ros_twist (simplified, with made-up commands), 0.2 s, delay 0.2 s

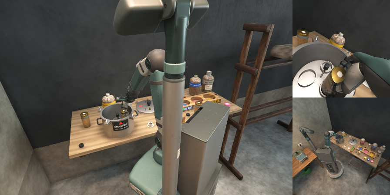R 509 -147 154, 12 17 -98, 80 -60 0, 48, tips 15 14 124, 25 77 126, 6 77 125. Base. Camera -246 491 762, 58 -67 -46, -77 -64 -4

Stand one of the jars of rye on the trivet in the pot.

twist: {linear: {x: 0.000, y: -0.002, z: -0.015}, angular: {x: 0.00, y: 0.00, z: 0.00}}
gripper: {position: 0.034}
thumb: {thumb_x: 0.000, thumb_y: 0.000, thumb_z: 0.000}
index: {index_x: 0.000, index_y: 0.000, index_z: 0.000}
middle: {middle_x: 0.000, middle_y: 0.000, middle_z: 0.000}
cmd_vel: {linear: {x: 0.000, y: 0.000}, angular: {z: 0.00}}
